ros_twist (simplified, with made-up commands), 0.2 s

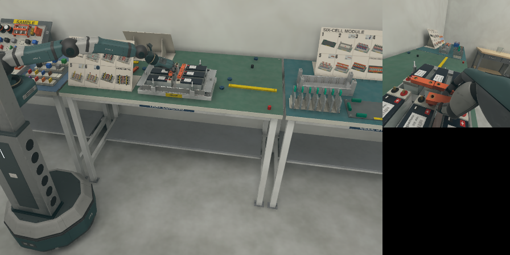R 492 -741 977, 51 -10 -85, -8 -99 6, 8, tips 15 30 124, 16 63 125, 7 44 63. Base. Camera -1176 -1252 1947, 76 18 -63, 22 -98 -1

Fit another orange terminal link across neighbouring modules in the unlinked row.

twist: {linear: {x: 0.001, y: 0.000, z: -0.039}, angular: {x: 0.00, y: 0.00, z: 0.00}}
gripper: {position: 0.000}
thumb: {thumb_x: 0.000, thumb_y: 0.000, thumb_z: 0.000}
index: {index_x: 0.000, index_y: 0.000, index_z: 0.000}
middle: {middle_x: 0.000, middle_y: 0.000, middle_z: 0.000}
cmd_vel: {linear: {x: 0.000, y: 0.000}, angular: {z: 0.00}}
